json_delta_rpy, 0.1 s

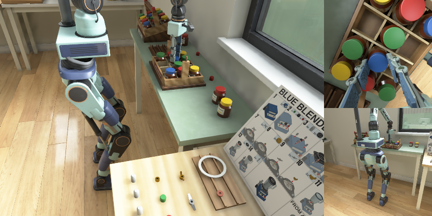R 434 -60 888, 1 -1 -100, -71 -70 0, 42. Base. Camera 53 -1123 1395, 23 76 -60, 96 -26 4

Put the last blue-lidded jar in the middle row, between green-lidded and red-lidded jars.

{"arm": {"position": {"x": 0.0, "y": 0.0, "z": -0.4}, "grip": 0.44}}
